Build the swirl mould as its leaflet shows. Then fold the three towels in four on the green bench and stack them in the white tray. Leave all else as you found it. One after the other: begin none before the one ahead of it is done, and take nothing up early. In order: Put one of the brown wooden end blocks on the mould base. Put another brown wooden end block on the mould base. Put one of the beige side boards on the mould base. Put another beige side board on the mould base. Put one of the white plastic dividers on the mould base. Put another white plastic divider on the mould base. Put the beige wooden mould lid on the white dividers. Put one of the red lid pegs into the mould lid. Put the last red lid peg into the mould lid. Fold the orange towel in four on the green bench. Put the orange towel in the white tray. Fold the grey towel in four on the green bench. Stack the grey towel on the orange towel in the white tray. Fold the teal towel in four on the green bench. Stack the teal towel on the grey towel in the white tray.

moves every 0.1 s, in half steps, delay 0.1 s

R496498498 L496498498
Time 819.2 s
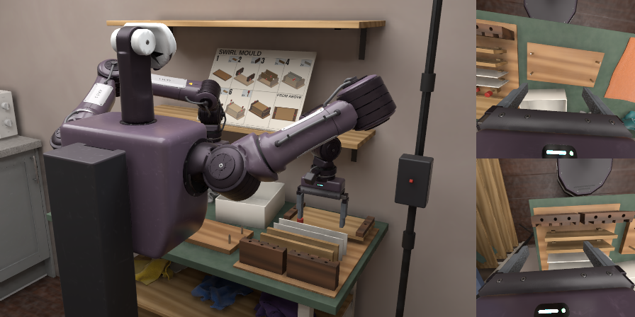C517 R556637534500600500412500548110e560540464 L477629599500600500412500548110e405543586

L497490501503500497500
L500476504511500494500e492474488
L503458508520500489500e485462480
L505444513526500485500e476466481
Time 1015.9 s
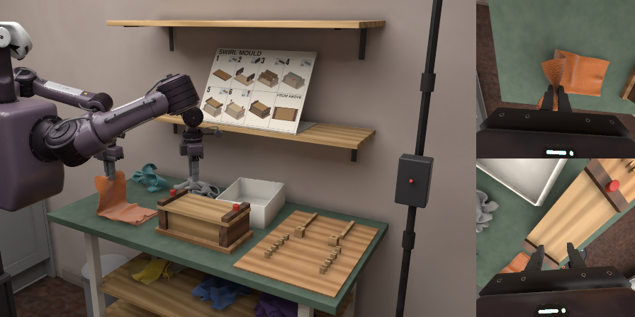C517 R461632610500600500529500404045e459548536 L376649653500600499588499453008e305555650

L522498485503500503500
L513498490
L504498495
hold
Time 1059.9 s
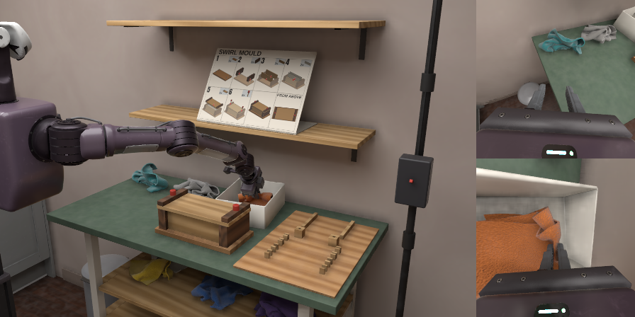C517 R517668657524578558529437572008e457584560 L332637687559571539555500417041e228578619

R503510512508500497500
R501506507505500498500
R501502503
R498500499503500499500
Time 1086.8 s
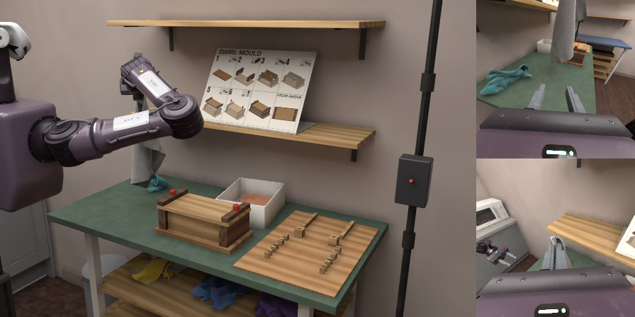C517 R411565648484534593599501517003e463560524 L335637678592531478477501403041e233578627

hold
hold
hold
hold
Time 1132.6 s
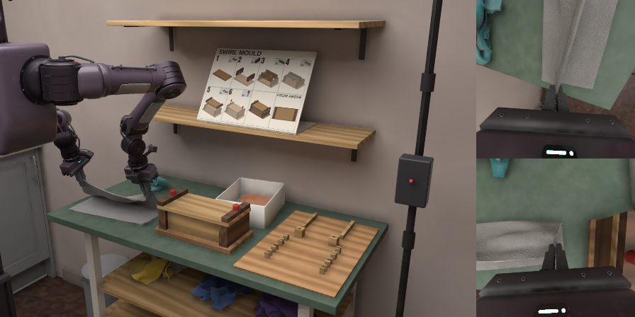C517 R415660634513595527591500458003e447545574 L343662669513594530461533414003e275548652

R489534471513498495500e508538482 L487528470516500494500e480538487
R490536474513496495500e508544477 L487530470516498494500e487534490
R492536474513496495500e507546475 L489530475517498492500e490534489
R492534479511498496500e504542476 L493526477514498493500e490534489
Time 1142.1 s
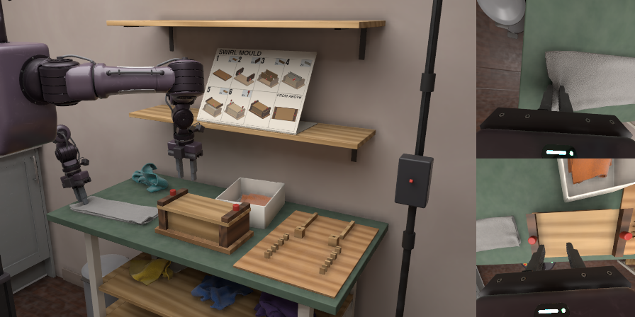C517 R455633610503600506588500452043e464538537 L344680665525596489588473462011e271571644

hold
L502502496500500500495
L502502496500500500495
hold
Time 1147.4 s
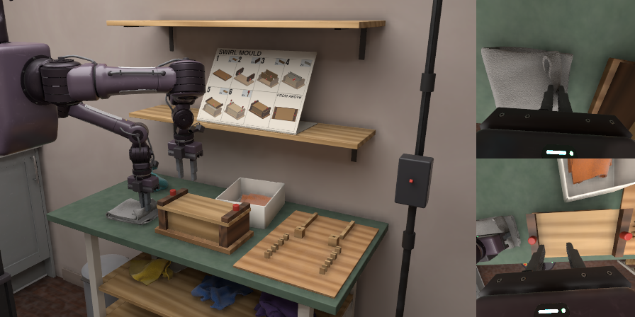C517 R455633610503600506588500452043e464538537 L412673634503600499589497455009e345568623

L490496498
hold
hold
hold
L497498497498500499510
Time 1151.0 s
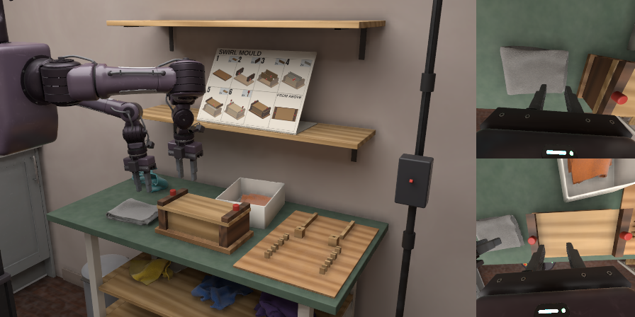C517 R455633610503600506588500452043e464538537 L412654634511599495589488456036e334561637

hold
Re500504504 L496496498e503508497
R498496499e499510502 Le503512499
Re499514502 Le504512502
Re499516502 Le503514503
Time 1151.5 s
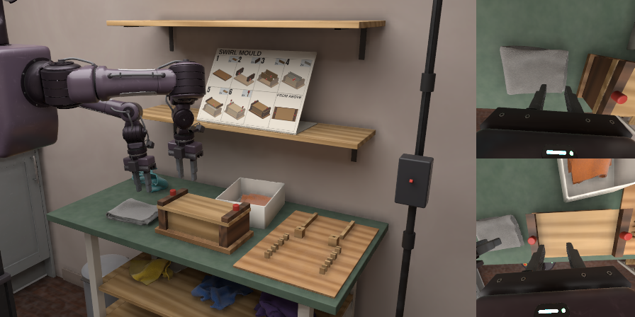C517 R455633610503600506588500452043e465539537 L412654633511599495589488456036e334562638

Re500520500 Le503516503
R496496498e500524500 Le503518503
Re500524500 Le503520503
Re499526502 Le503520503
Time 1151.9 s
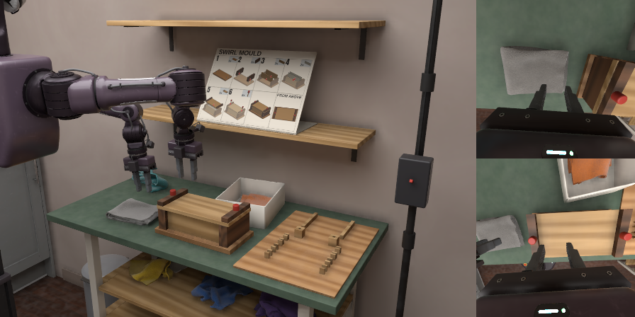C517 R455632610503600506588500452043e465544536 L412654634511599495589488456036e333565640

Re499526502 Le503520503
Re498526504 Le503520503
Re498526504 Le504522502
Re498526504 Le504520502
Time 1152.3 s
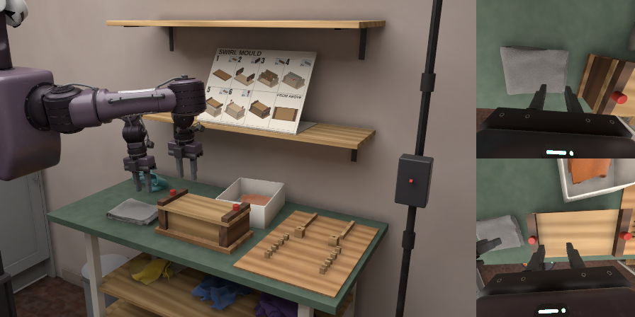C517 R455632610503600506588500452043e465549535 L412654633511599495589488456036e332570641

Re498526504 Le504520502
R496500498e498524504 Le504522502
Re496514505 Le504518500
Re496506505 Le505514498
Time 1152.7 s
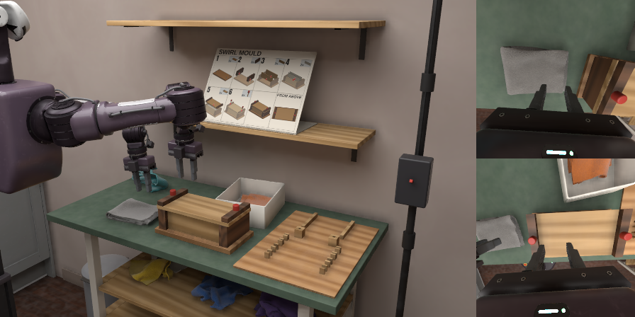C517 R455633610503600506588500452043e464555534 L412654634511599495589488456036e332575642

Re498502505 Le505510498
Re498502505 L496502498e505508498
Le508506497
hold
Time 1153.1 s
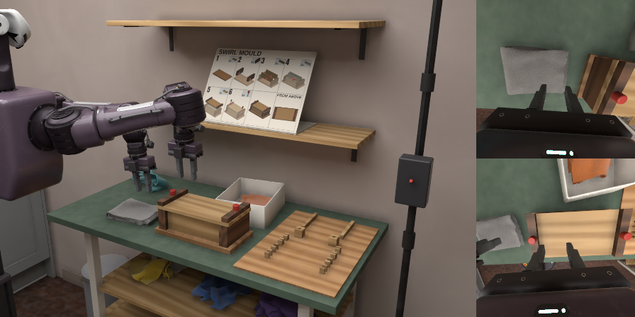C517 R455632610503600506588500452043e464556534 L412654634511599495589488456036e332577643

hold
hold
L494498499
L481488509503504499500e490486509
L465480520507506499500e477470518
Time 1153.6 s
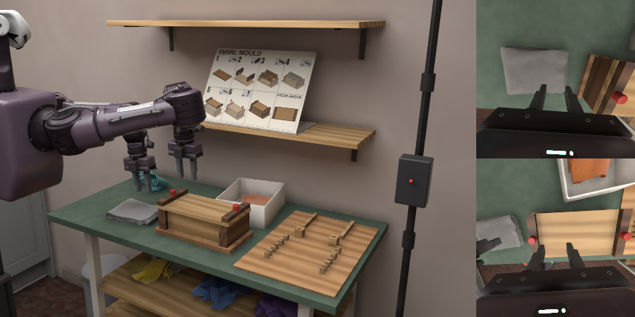C517 R455632610503600506588500452043e464556534 L412654634511599495589488456036e332578643

L448470530513508499500e460446526
R493500501500500500503 L436464537515510500503e449428526
R482498507e496488518 L430464539515510500500e444422519
R467500516497500501500e490474533 L430466541516510498500e444418513
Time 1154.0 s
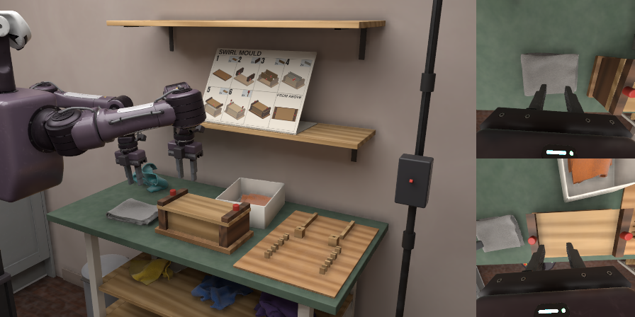C517 R455633610503600506588500452043e464556534 L404649639511599502586491450036e322566648

R452502525495500502500e485468548 L427474542515512500500e443424506
R442504532495498502500e479464558 L428478545516512498500e438448506
R437508534495498502500e473462562 L428484545516512494500
R437508534497498503500e468464563 L428490545516512489500
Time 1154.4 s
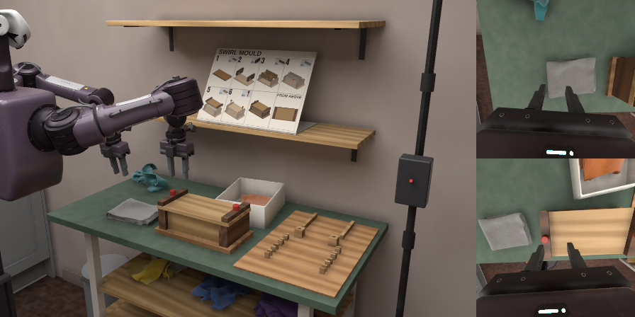C517 R447633614502600504588500453046e460549543 L388642648512598513582497442039e308550650

R436508531497498501500e466472562 L430492546516512488500
R437512529496500498500e468488563 L431492544515512485500
R439516530496500498500 L432492545516512483500
R439518530499498497500 L432492545515512485500
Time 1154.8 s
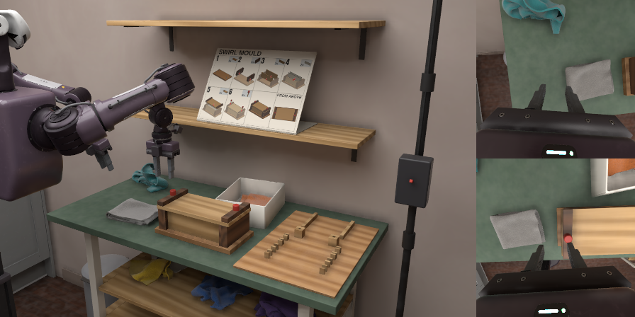C517 R432636623502600500589498454046e453543556 L371640660524594524575498434039e285550652

R440522528500498496500 L432492545514512484500
R442524527498500495500 L432494546514512484500
R442526527 L432494546515512485500
R442528527499498497500 L432494545515514485500
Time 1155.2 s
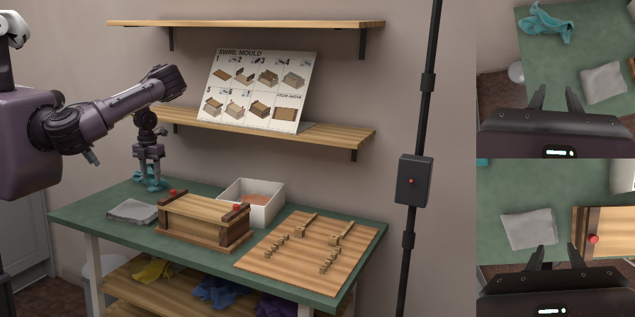C517 R419641630505600498589495454046e446545569 L356639671538587531568497427039e258556645

R446532524498498495500 L433494543515514485500
R448532525498498495500 L435494544515512485500
R448532525499498497500e448516549 L443494540513510486500
R450536524499498497500e448518545 L452496534512510488500
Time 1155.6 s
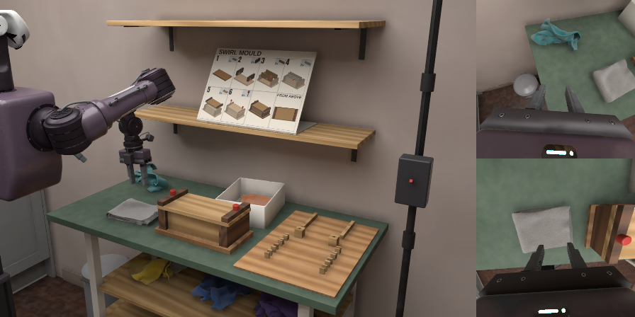C517 R406648636508600496589491456046e437550581 L341637681551578537560498420039e236566630

R453538523500500496500e445532546 L464496523510508491500
R451540522500500496500e442534542 L474496515507504494500
R453542523499500497500 L489498506
R455542522499500497500 L498498499
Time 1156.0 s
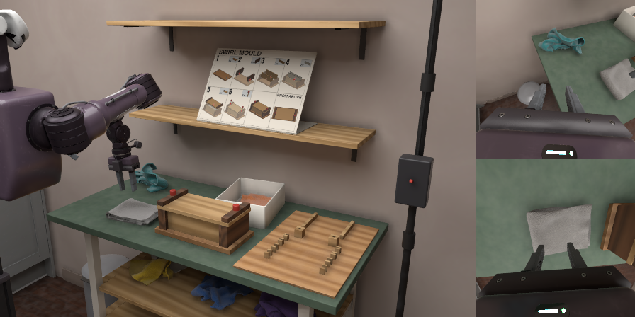C517 R394657642511599495589488456046e425555591 L332637687559571539555500417039e229571621

R462540518500500496500 L501496498500500500500
R468536514
R476528509501500498500 L502498496
R485518504
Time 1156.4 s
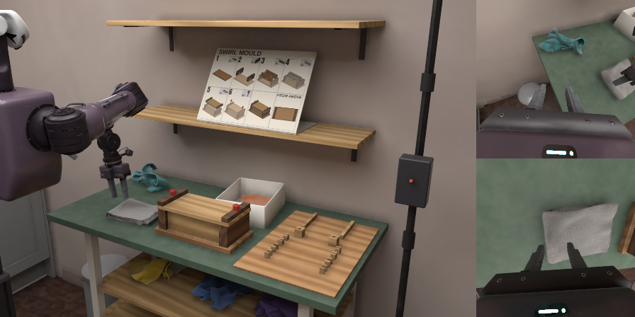C517 R386665647513599493589485456046e413563597 L331637688559571539555500417039e228571620

R493508501e485522504
R500500500500500500500e492514503 Le504498506
R502498496
hold
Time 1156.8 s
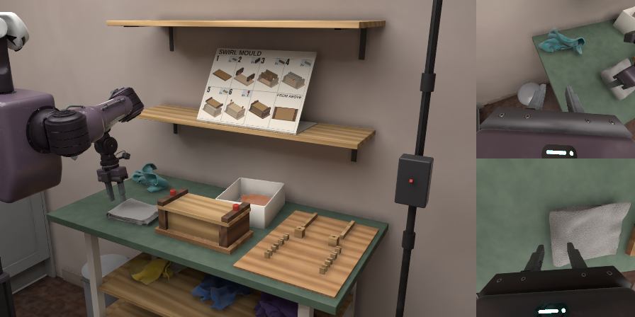C517 R383669648514599493589485456046e410566598 L331637688559571539555500417039e228571620

hold
hold
R503498497 L502496496
L503496497
hold
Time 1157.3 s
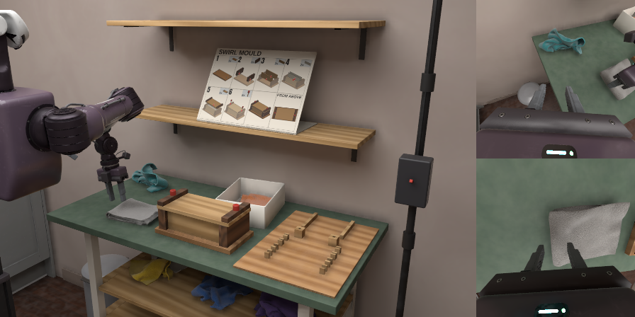C517 R383669648514599493589484456046e410566598 L331637688559571539555500417039e229571620

R502498496
L502498496
hold
R502500496
R502506495
R502516495
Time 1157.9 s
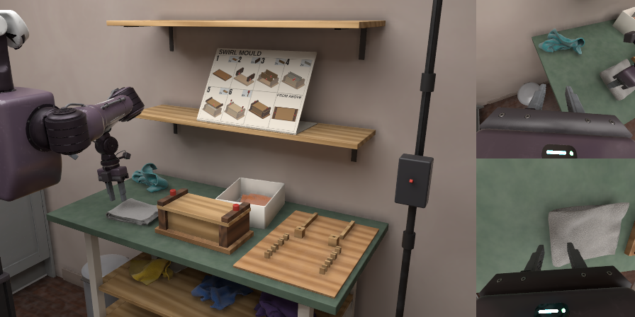C517 R383669648514599493589485456046e410566598 L332637688559571539555500417039e229571621

R502522495
R501526494500498500500
R501528494
R502522495
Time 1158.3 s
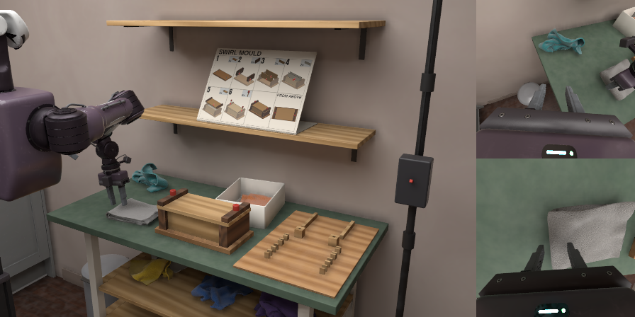C517 R384674648514599493589484457046e410569598 L332637688559571539555500417039e229571621

R502516495
R502508495
R502502496
hold
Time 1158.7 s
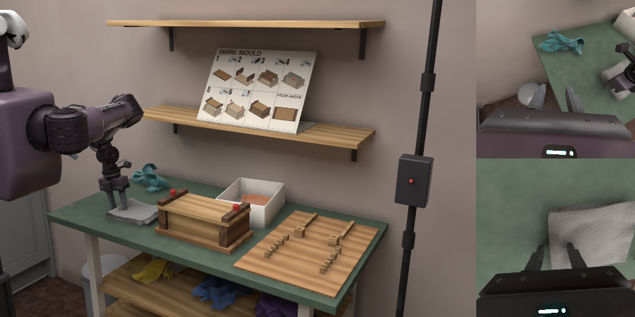C517 R384678647514599493589484457046e409571598 L332637688559571539555500417039e229571621

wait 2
R500500496
R502502496
R502502496
R502502496500500500496
R502502496
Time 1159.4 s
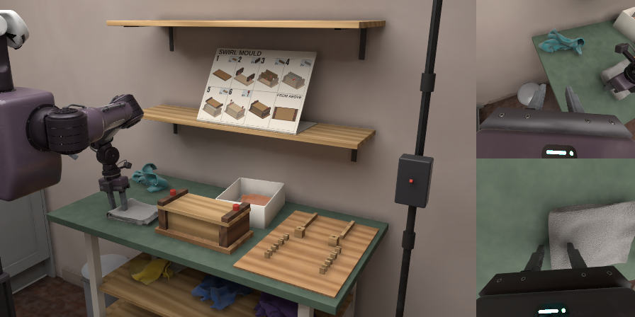C517 R384678647514599493589484457046e409572598 L332637688559571539555500417039e229570621

R502502495501500498492
R504502495
R505500493499500497488
R504500495499500497500
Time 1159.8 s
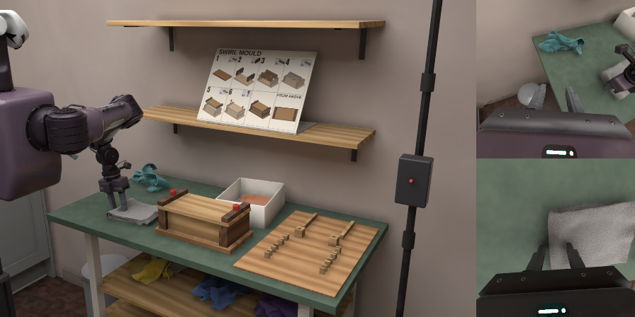C517 R384679647515599493589483457042e409572598 L332637688559571539555500417039e229570621

R503502497499500497496
R504502495497500497500
R505502493497500497496
R505502493499500497500
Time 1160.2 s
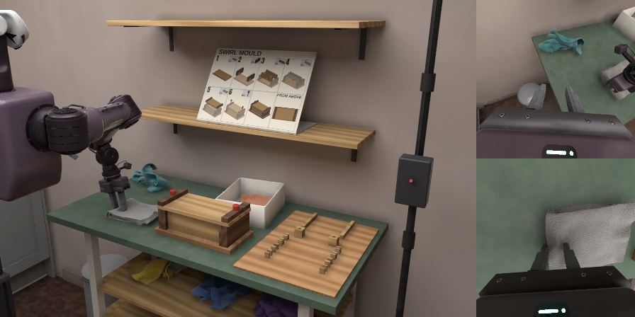C517 R385679647518598492588480457030e407572599 L332637688559571539555500417039e229570621

R505502493500500496495
R507504494498500495500
R507504494497502497495
R508502492
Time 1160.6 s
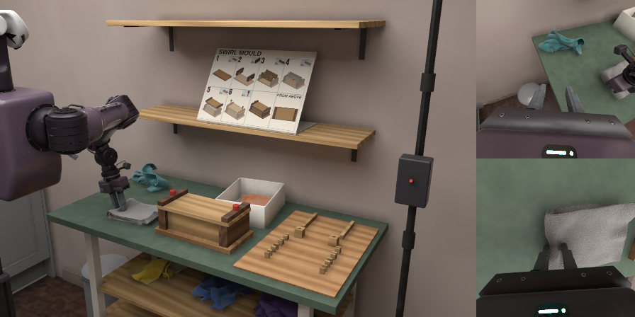C517 R386679646521597490588477458023e405573599 L332637688559571539555500417039e229570621

R510502491499500497494
R510502491
R512504492500500500492
R511504494500500500492
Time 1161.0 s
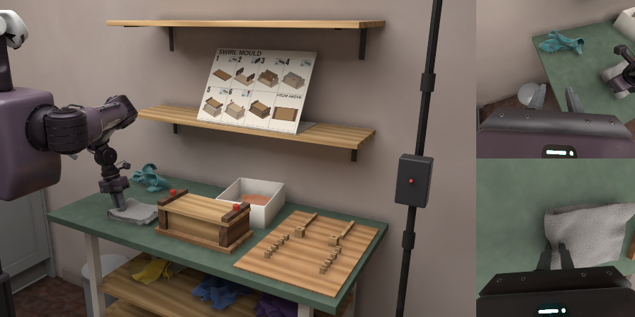C517 R386679646522597490587476458016e405573599 L332637688559571539555500417039e229570621

R511504494501500498494
hold
R508506497498502499495
R508504497498502499495
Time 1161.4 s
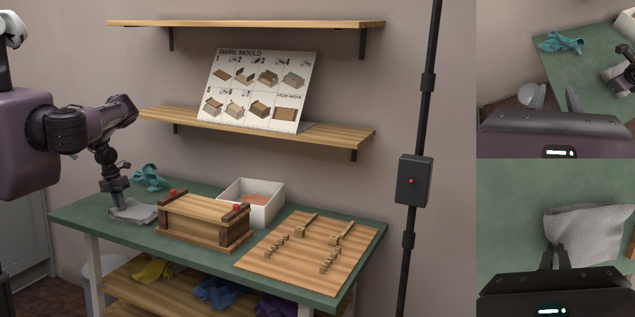C517 R386678645522597490587476458010e406572599 L332637687559571539555500417039e229570621

R506506496501500498495
R505506498
R505504498
hold
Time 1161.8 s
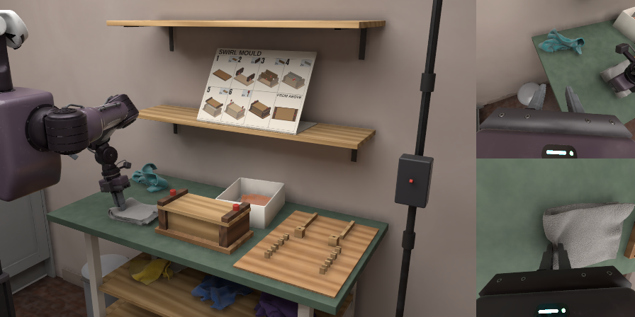C517 R387678645522597489587476457009e406572599 L332637687559571539555500417039e229570621

hold
R511488494501500503500
R518470488504500506500
R527452483505498509500
R531436479505498509500
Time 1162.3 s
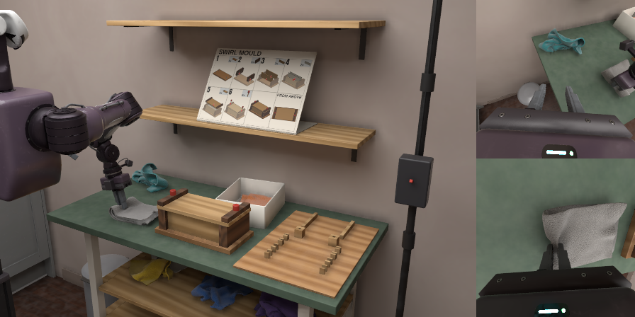C517 R388676645521597490587477457009e411569598 L332637688559571539555500417039e229570621

R534432478504498511500
R536436477502496510500
R540438478503496508500
R539438480503496508500
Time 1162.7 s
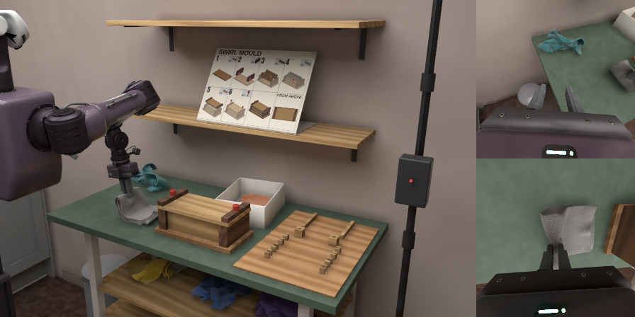C517 R396661640513599494590486458009e426559591 L332637687559571539555500417039e229571621

R539436480502492510500
R537434481502488510500
R533434484502484510500e532458457
R532432486503480508500e520448459
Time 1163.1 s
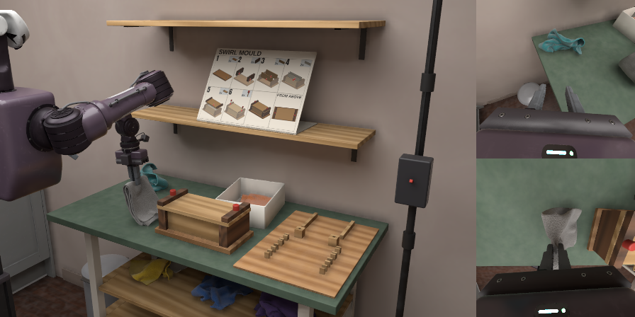C517 R404648637508600497592492462009e438550580 L332637688559571539555500417039e229571621

R532430486503480508500e515444456
R531432485503478508500e514456458
R532434486502474505500e512466462
R532436486502472501500e506466466
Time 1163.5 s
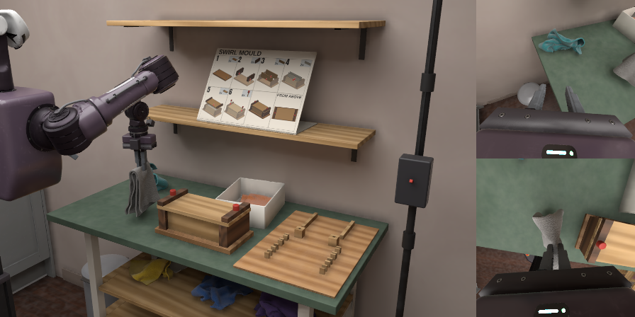C517 R412631634501600500598499478009e442538570 L332637688559571539555500417039e229570621

R531438485503470499500
R528438486503470499500
R529440484503470497500
R532446481503468497500e493464466
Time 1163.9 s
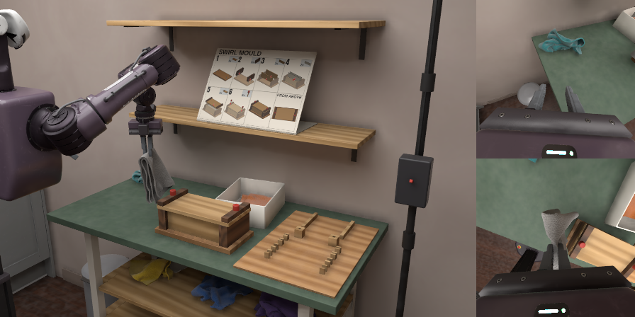C517 R419617632501600503600499500009e444531561 L332637688559571539555500417039e229570621

R535454480503468497500e489460465
R537460479503470497500e494470464
R540466474503470497500
R544470469504470495500
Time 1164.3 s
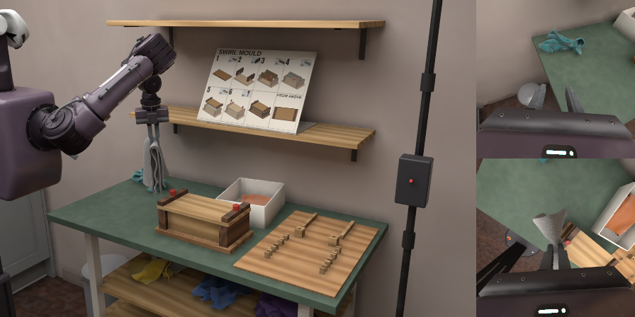C517 R426607628502600506597496524009e443523552 L332637688559571539555500417039e229570621

R548472466504470495500
R552476462504470495500
R553480460504470495500
R553484458504470495500
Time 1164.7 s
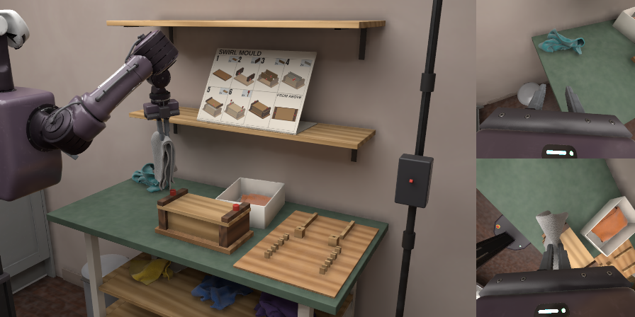C517 R437601621504599510589492545009e446522540 L332637688559571539555500417039e229570621

R554492456503472493500
R555498454503474493500
R553504449502476495500
R553508444504480495500
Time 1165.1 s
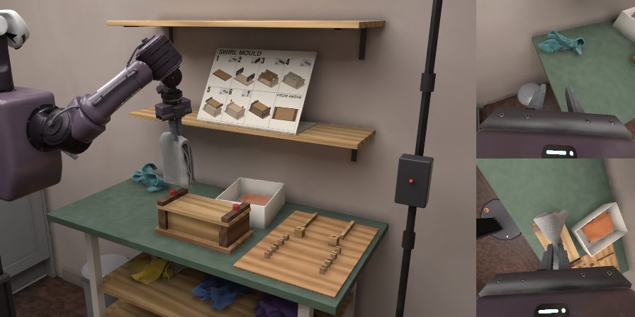C517 R449599612506599514577487563009e450525528 L332637688559571539555500417039e229570621

R553512444504482495500
R551516444502482495500e524552450
R551520448502480495500e526562455
R552526455502480495500e519558461
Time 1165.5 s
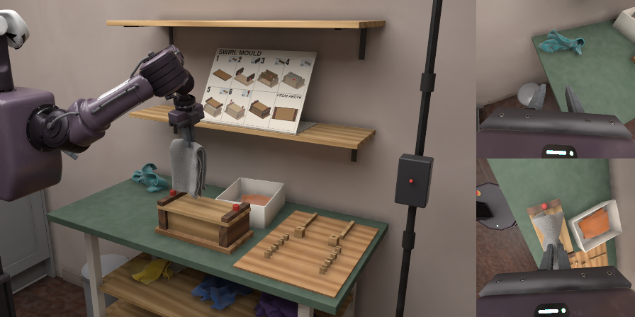C517 R461602600507598518566482573009e455534514 L332637687559571539555500417039e229570621

R549532469500484496500e513544475
R540534483499490497500e511536494
R527528492499494497500
R517520496499494497500
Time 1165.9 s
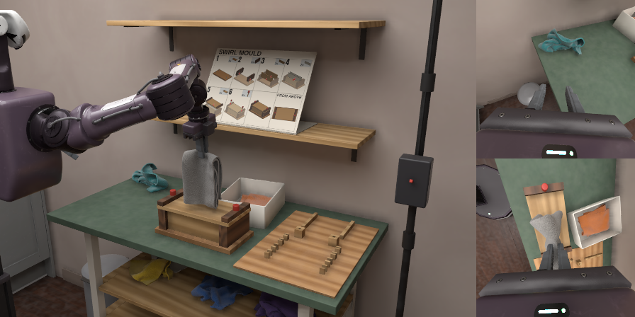C517 R472609594507598520557480580009e459546507 L332637687559571539555500417039e229571621

R507508499
hold
hold
hold
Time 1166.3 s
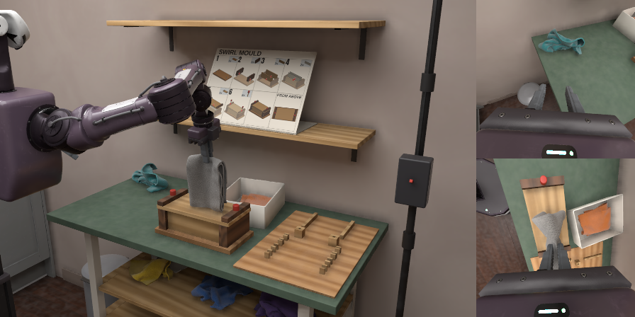C517 R474612593508598519555480581009e459547507 L332637687559571539555500417039e229571621

hold
hold
R496500498
R496500500
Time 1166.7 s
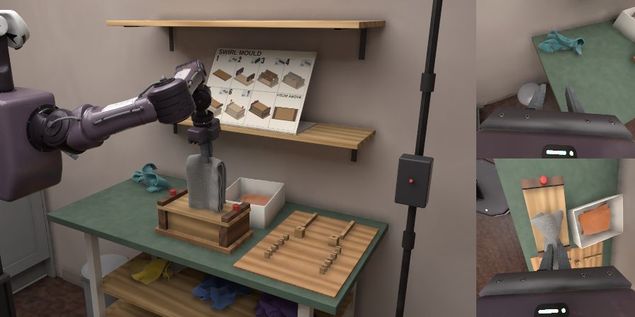C517 R474612594508598519555480581009e459547507 L332637687559571539555500417039e229571621

hold
hold
hold
hold
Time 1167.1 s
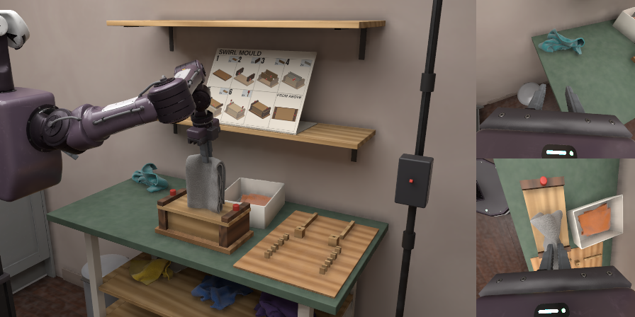C517 R474612594508598519555480581009e459547508 L332637687559571539555500417039e229571621

hold
hold
hold
hold
